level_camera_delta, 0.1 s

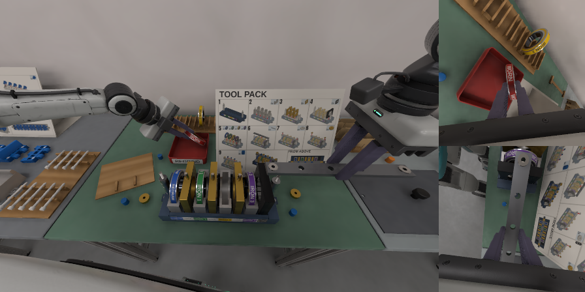R 283 286 204, 0 100 0, 3 0 100, 32. L -122 380 435, 45 79 42, 57 -61 54, 18. Base. Head 10 46. Camera 477, 0 72 70, 100 0 0

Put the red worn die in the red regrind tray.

R500497499500500500468 L500506499502500499482 B500500500 E500500
